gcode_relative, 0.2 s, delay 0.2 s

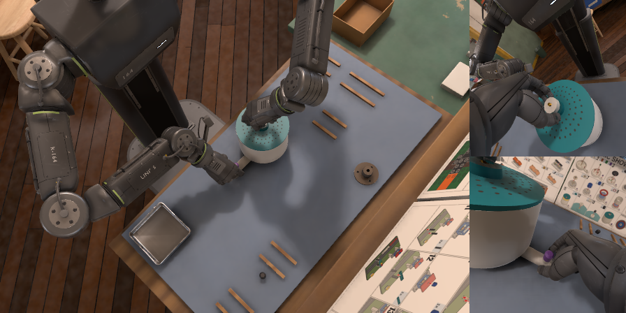R 441 -29 879, 0 35 -94, 100 -1 0, 9, tips 13 24 104, 13 55 105, 6 37 53, -9 35 47, -18 35 43. L 443 77 1004, 0 0 -100, 75 66 0, 30, tips 14 -15 104, 20 -57 105, 6 -58 106, -8 -34 48, -18 -34 43. Base. Camera 775 -229 1904, -33 20 -92, 72 69 -11

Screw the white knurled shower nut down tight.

T1 G91 G1 X-0.2 Y0.3 Z0.1 A0.0 B0.0 C0.0 S0.0
T2 G91 G1 X0.6 Y0.0 Z0.5 A-0.1 B0.0 C22.6 S36.7
T2 M100 (thumb) -0.2 -1.1 -0.3
T2 M100 (index) 0.1 1.4 0.2
T2 M100 (middle) 0.0 1.1 0.4
T2 M100 (ring) 0.1 0.2 4.2
T2 M100 (little) -0.5 -0.5 1.1
